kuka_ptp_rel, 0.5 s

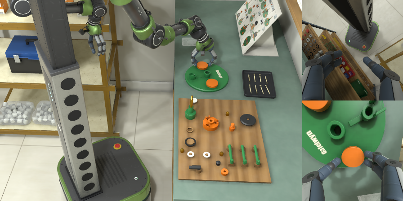R joints -24 22 54 -40 -60 -105, 592 -59 889, 0 0 -100, -81 58 0, 56, tips 0 -38 144, 12 36 146, -12 35 146. L joints -5 -48 128 -15 -95 -75, 118 191 962, -10 -39 -91, -24 90 -36, 50, tips 0 34 145, 12 -33 146, -12 -33 146. Torso joints 825. Base. Camera -351 -1330 2118, 33 64 -69, 89 -46 -1

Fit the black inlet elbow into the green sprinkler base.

R: PTP_REL {A1 7.33, A2 -9.78, A3 17.32, A4 1.43, A5 -7.66, A6 -2.56}
R: GRIP(31.7)
R: SET_thumb({thumb_x 0.0, thumb_y 13.1, thumb_z 1.7})
R: SET_index({index_x 0.0, index_y -10.8, index_z 0.9})
R: SET_middle({middle_x 0.0, middle_y -10.4, middle_z 0.5})
L: GRIP(49.9)
